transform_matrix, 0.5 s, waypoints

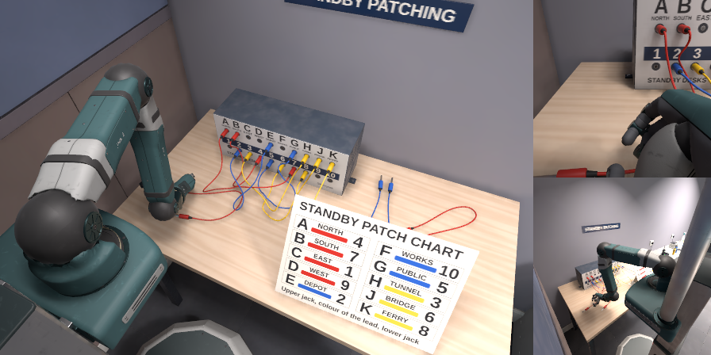R 481 200 39, 25 62 -74, 94 -34 3, 14, tips 17 26 107, 17 68 108, 7 43 74. Base. Camera -69 -433 963, 58 30 -76, 42 -91 -5
matrix: 0.231 0.940 0.249 0.481 0.707 -0.338 0.621 0.200 0.668 0.033 -0.743 0.039; gripper: 0.014; thumb: 0.017 0.026 0.107; index: 0.017 0.068 0.108; middle: 0.007 0.043 0.074
base: 0.000 0.000 0.000

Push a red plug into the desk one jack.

matrix: 0.173 0.964 0.200 0.486 0.722 -0.263 0.640 0.244 0.669 0.034 -0.742 0.018; index: 0.017 0.068 0.107
